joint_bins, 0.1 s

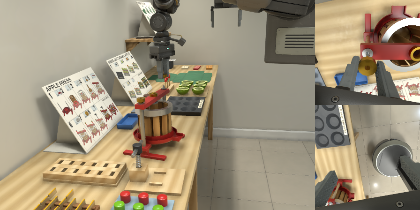R joints 144 49 -128 123 -77 31 -137, 420 -360 442, 0 0 -100, -92 -40 0, 110. L joints 103 -3 -113 76 -70 18 163, 557 11 266, 0 0 -100, 12 99 0, 29. Torso joints 815. Base. Camera -46 1069 511, 49 -82 -29, -86 -50 -5

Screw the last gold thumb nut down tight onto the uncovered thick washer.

128 128 128 128 128 128 128 255 125 127 127 126 129 126 127 0 128 128 128 128
